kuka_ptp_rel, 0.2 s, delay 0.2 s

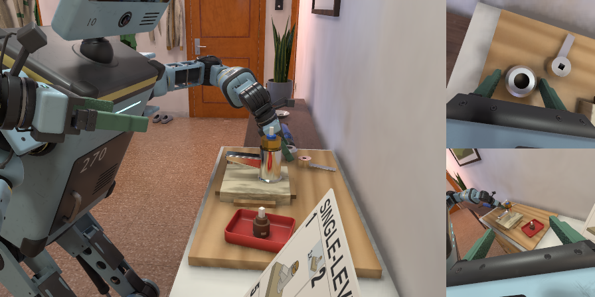R joints 58 48 37 144 -69 89 11, 329 -264 325, 56 78 -29, 81 -58 1, 110. L joints 118 74 -98 124 55 -70 -110, 513 371 42, 52 12 -84, 21 -98 -1, 77. Torso joints 389. Base. Camera 621 -723 470, -26 90 -36, 96 28 -1

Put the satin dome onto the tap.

R: PTP_REL {A1 0.03, A2 0.03, A3 -0.01, A4 0.04, A5 0.02, A6 -0.03, A7 0.06}
L: PTP_REL {A1 -0.06, A2 0.19, A3 0.00, A4 0.11, A5 -0.12, A6 0.18, A7 0.06}
L: GRIP(44.1)
